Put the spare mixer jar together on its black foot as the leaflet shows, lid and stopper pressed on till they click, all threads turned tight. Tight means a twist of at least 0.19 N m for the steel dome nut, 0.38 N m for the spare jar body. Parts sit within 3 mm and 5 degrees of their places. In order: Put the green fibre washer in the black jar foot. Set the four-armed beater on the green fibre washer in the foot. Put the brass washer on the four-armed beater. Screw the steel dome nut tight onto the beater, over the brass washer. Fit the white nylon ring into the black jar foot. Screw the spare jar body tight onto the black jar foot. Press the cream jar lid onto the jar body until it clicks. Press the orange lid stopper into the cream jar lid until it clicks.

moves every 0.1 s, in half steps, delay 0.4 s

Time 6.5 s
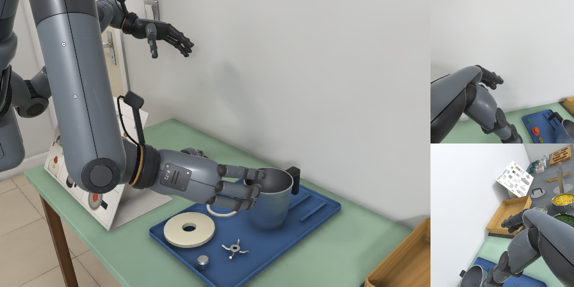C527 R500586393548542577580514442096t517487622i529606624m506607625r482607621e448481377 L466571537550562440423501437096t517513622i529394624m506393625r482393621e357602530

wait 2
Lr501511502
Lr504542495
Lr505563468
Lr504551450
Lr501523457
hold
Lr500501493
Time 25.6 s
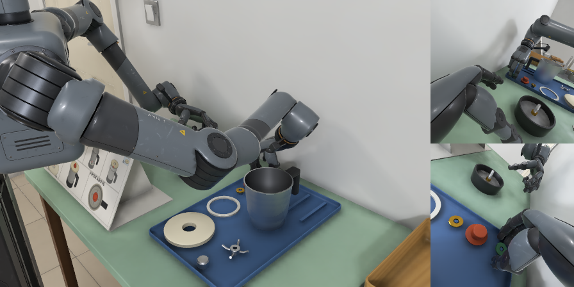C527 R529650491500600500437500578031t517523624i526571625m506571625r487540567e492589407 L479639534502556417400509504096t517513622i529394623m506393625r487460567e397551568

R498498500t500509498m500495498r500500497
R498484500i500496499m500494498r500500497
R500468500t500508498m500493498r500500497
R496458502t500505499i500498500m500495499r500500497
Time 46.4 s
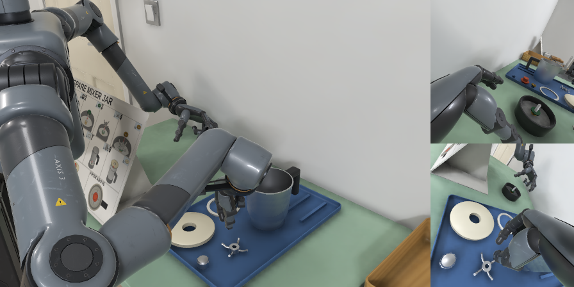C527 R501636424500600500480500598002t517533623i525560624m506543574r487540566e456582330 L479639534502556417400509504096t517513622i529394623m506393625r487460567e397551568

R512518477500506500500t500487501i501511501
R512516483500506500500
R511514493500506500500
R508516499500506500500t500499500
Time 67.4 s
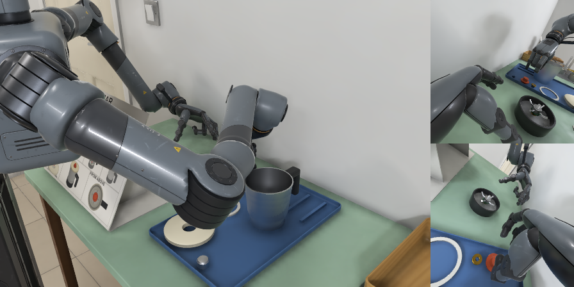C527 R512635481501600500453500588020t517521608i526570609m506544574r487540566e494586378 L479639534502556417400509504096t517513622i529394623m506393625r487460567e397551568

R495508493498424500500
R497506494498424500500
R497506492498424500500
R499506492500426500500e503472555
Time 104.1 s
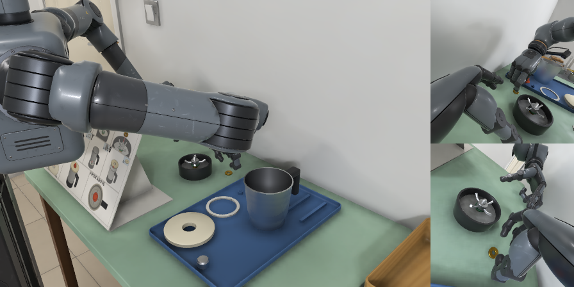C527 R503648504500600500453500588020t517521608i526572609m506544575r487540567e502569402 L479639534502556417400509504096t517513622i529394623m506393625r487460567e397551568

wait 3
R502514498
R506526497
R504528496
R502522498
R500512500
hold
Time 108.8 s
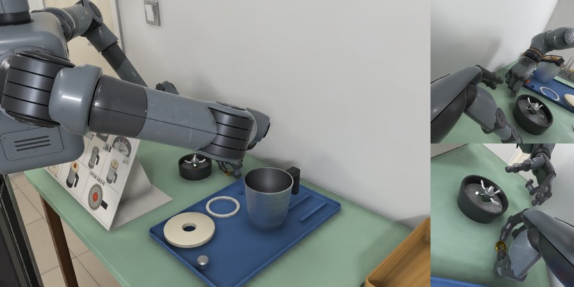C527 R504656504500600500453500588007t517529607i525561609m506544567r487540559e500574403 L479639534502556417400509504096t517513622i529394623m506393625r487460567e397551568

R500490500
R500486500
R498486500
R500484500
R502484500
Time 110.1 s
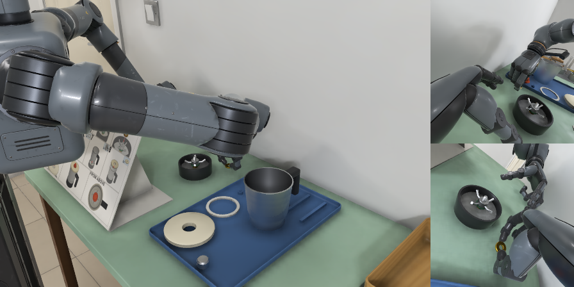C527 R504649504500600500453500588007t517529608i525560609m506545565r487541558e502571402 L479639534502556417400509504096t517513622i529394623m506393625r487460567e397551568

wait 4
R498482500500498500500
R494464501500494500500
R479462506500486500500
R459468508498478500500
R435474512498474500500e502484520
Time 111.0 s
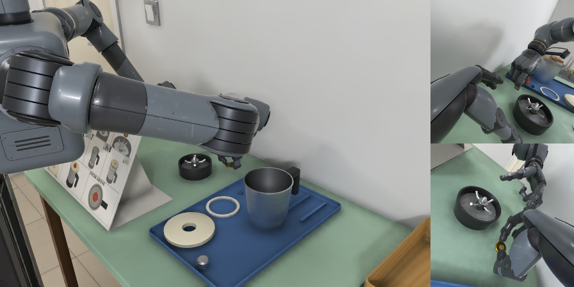C527 R504649504500600500453500588007t517529608i525560609m506545565r487541558e502571401 L479639534502556417400509504096t517513622i529394623m506393625r487460567e397551568

R420482515500472500500e500488522
R420490513500474500500
R429498509500478500500
R449508505500484500500
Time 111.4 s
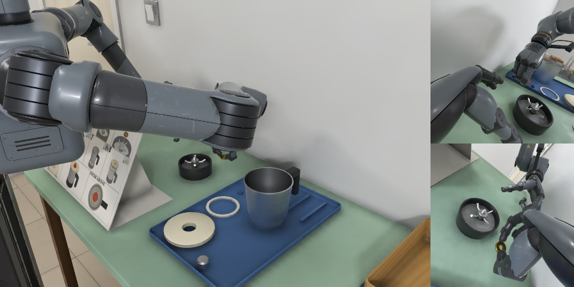C527 R499641505500600500444500583007t517529608i525560609m506545565r487541558e503568402 L479639534502556417400509504096t517513622i529394623m506393625r487460567e397551568

R468514503500490502500
R486510503
hold
R500500500500500500500
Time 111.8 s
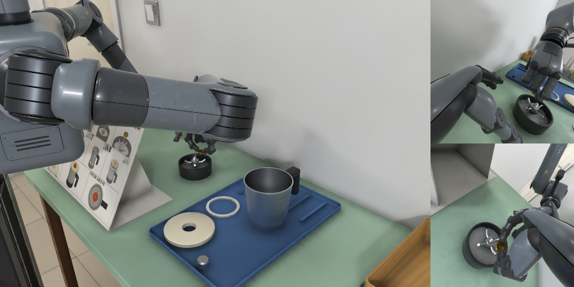C527 R482639507501600500429501571007t517529608i525560609m506545565r487541558e502567407 L479639534502556417400509504096t517513622i529394623m506393625r487460567e397551568

hold
hold
hold
hold
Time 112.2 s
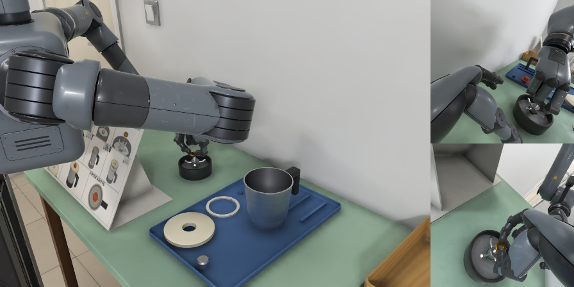C527 R478641508500600500426500567007t517529608i525560609m506545565r487541558e501568409 L479639534502556417400509504096t517513622i529394623m506393625r487460567e397551568

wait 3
R500502498
R502506496
R502506496
R502504498
R500504500
R498504500
R498504500
hold
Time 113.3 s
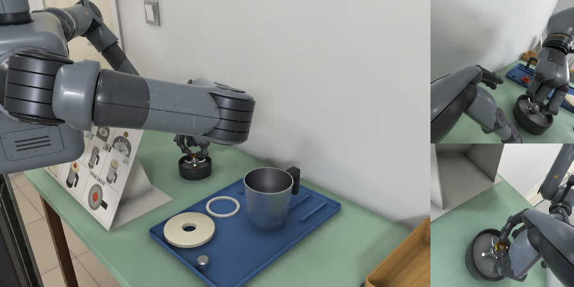C527 R478642507500600500426500567007t517529608i525560609m506545565r487541558e501569408 L479639534502556417400509504096t517513622i529394623m506393625r487460567e397551568

R500502500
R500504500
R500504500
R500504500
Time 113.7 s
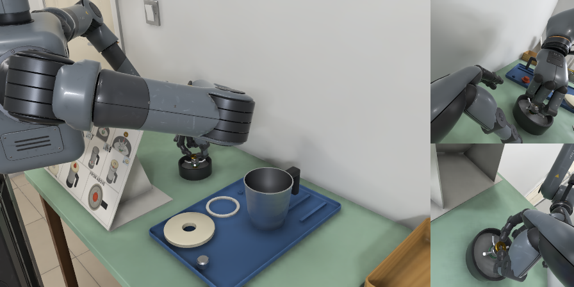C527 R478643507500600500426500567007t517529608i525560609m506545565r487541558e501569408 L479639534502556417400509504096t517513622i529394623m506393625r487460567e397551568

R500506500
R500508498
R500506498
R500506500
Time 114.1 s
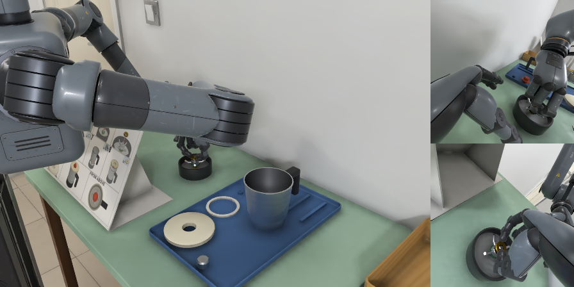C527 R478643508500600500426500567007t517529608i525560609m506545565r487541558e501570408 L479639534502556417400509504096t517513622i529394623m506393625r487460567e397551568

R500506500
R500500500
hold
hold
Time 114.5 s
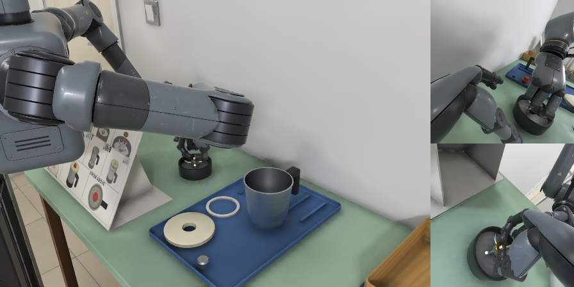C527 R478645507500600500426500567007t517529608i525560609m506545565r487541558e501570409 L479639534502556417400509504096t517513622i529394623m506393625r487460567e397551568

hold
hold
hold
Rt501503499i500495498r500501500
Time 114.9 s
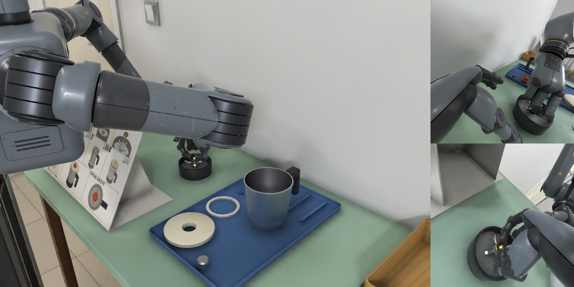C527 R478645508500600500426500567007t517529607i525560609m506545565r487541558e501571409 L479639534502556417400509504096t517513622i529394623m506393625r487460567e397551568

Rt501501500i500498499
Rt500499500i500501500r500499500
Rr500499500
Rt500498500i500502500
Rt500497500i500503500m500500501
Rt500492500i501510500m500499505r500499504
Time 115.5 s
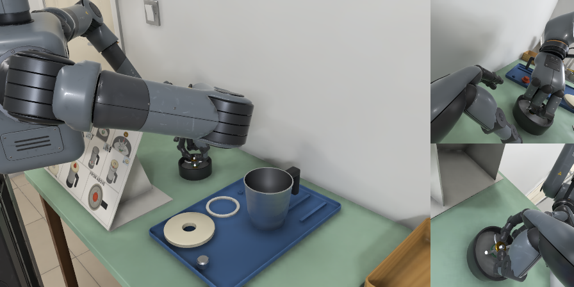C527 R478645508500600500426500567007t517529608i525560609m506545565r487542558e501571409 L479639534502556417400509504096t517513622i529394623m506393625r487460567e397551568

Rt500494500m500500506r500499506
Rt500497500m500500506r500499506
Rm500500505r500500504
Rr500500503
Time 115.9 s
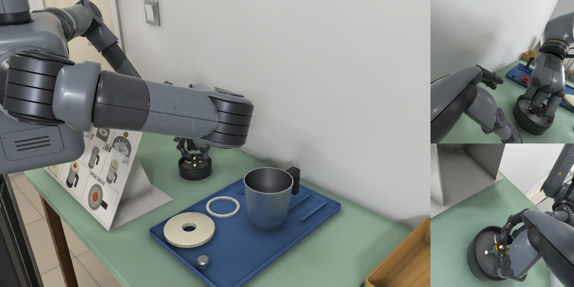C527 R478645508500600500426500567012t517526607i525563609m506545566r487541558e501571409 L479639534502556417400509504096t517513622i529394623m506393625r487460567e397551568

R500488498
R500472498
R500458500
R500452502
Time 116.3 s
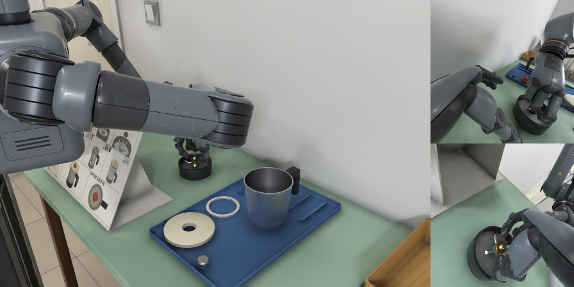C527 R478645508500600500426500567020t517521607i526571609m506544573r487540565e501571409 L479639534502556417400509504096t517513622i529394623m506393625r487460567e397551568

R500464500
R498484498
R500496500m500500501
hold
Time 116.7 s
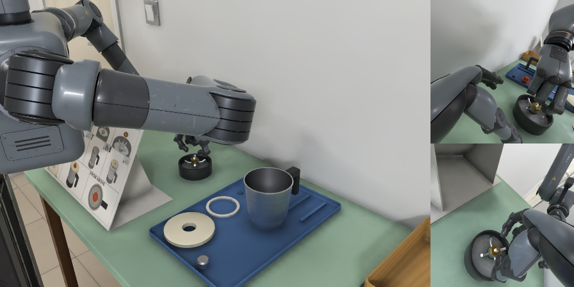C527 R479638507500600500426500567020t517521607i526571609m506544574r487540566e502568408 L479639534502556417400509504096t517513622i529394623m506393625r487460567e397551568

hold
Rt500499502i500502503m500500501
Rt500494509i501509511m500501513
Rt500482515i502522515m500517536
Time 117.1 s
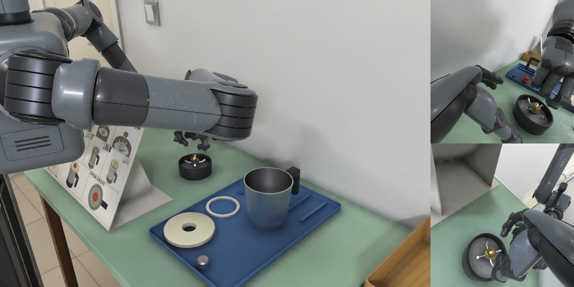C527 R479635507500600500426500567020t517521607i526571609m506544575r487540566e502566407 L479639534502556417400509504096t517513622i529394623m506393625r487460567e397551568

Rt500473512i502529510m500540545
Rt500474505i502522503m500554532
Rm500546513
Rt500493498i500503499m500527501
Rt500498499
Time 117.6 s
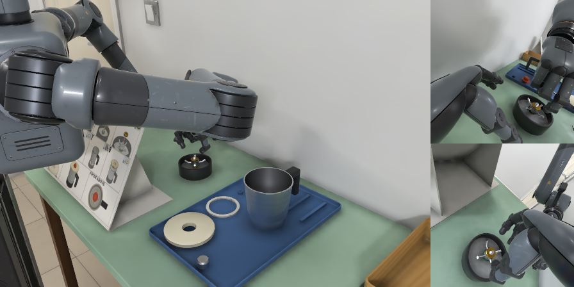C527 R479635507500600500426500567044t517509620i527589623m506551602r487540566e502566407 L479639534502556417400509504096t517513622i529394623m506393625r487460567e397551568

hold
Rt500506502i500499500m500498500
R503498488t500514502i500495500m500491500
R510494475t500518502i499491500m500487501
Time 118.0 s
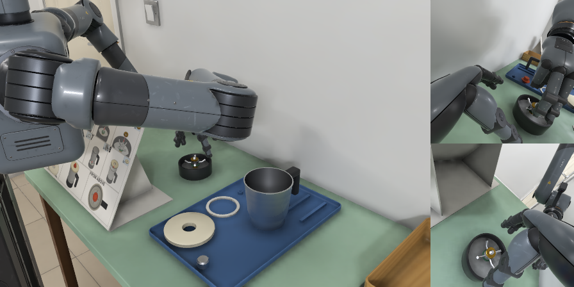C527 R479635507500600500426500567096t517488622i529604624m506605625r487540566e502566407 L479639534502556417400509504096t517513622i529394623m506393625r487460567e397551568

R516496455500502500500t500513500i499493499m500487500
R522502438t500510500m500488500e510488441
R524506420500502500500t500511500i500495499m500488500e507486424
R525508404500502500500t500513500i499491499m500488500e500490410
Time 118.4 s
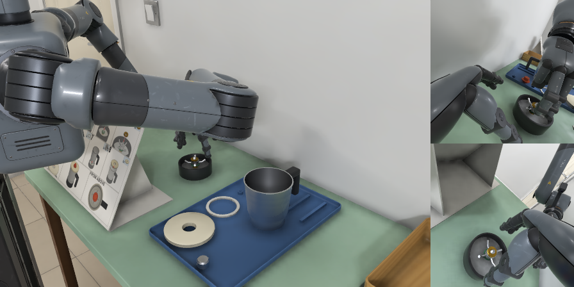C527 R479635506500600500426500567085t517497624i528596626m506601624r487540566e502566406 L479639534502556417400509504096t517513622i529394623m506393625r487460567e397551568

R522510392500502500500i499490500m500488500e493488399
R519510385500502502500t500502500i499489500m500494500e486484396
R517510383498504502500t500502500i500495500m500495500
R513508383i500495500m500497500
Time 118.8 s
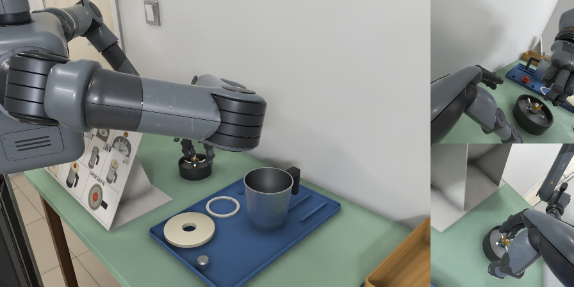C527 R484635491501600500427500569057t517513624i527588625m506585625r487540566e504564393 L479639534502556417400509504096t517513622i529394623m506393625r487460567e397551568

R509508382498502500500t500501500i500499500m500498500
R505508382i500499500m500499500
R501508380500502502500t500502500i500499500m500499500e448460413
R501506382t500506499i500496500m500497500r500500498
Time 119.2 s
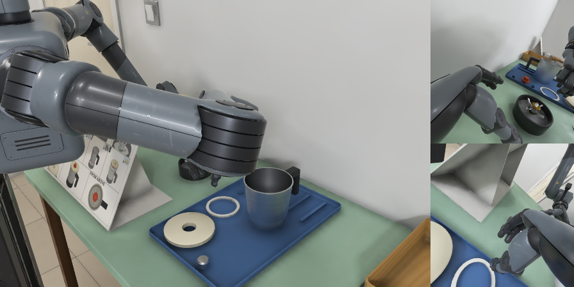C527 R488637466500600500429500570041t517519624i526577625m506575625r487540566e501561370 L479639534502556417400509504096t517513622i529394623m506393625r487460567e397551568

R499506385498502500500t500501500i500498500m500499500r500500501
R494510391498502500500t500499500i500499500r500500501
R493510405m500501500
R493512421500502502500
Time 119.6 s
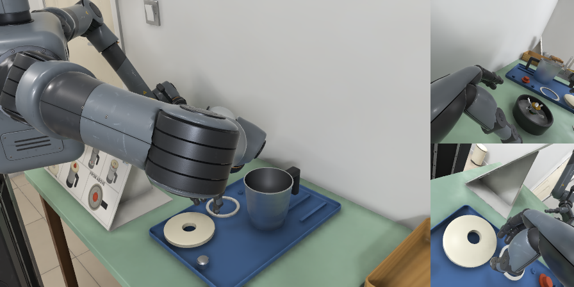C527 R489639440500600501430500572037t517520624i526575625m506574625r487540566e491554349 L479639534502556417400509504096t517513622i529394623m506393625r487460567e397551568

R493516443
R495518463
R498512482498500500500
hold
